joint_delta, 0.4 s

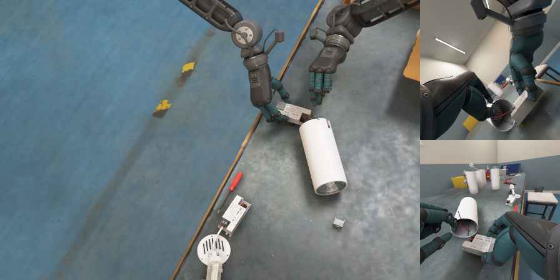R joints 50 1 -98 72 5 -36 118, 454 239 36, -7 62 -78, 99 10 -1, 34, tips 14 22 124, 23 71 125, 6 71 125, -10 43 56. L joints 24 69 -89 115 -64 -71 112, 428 313 88, 72 21 -67, -70 18 -69, 3, tips 15 -34 124, 16 -60 125, 6 -44 75, -10 -40 66. Torso joints 408. Base. Camera 1242 498 1352, -42 -27 -87, -42 90 -8

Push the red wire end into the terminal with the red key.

R500500500500499501500485t503531490i499483495m500487495r500499500 L464387510347428403599501t500500500i500500500m500500499r500500500 B500500500
